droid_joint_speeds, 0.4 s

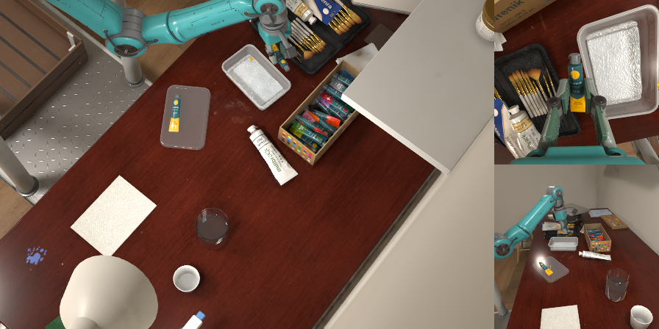R joints -38 26 97 -7 -114 58, 804 367 79, 19 1 -98, -39 -92 -9, 21. Camera 1281 -429 1692, -20 29 -93, 78 63 3

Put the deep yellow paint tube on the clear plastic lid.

[0.27, -0.41, 0.62, 0.13, -0.03, 0.28, 0.88]
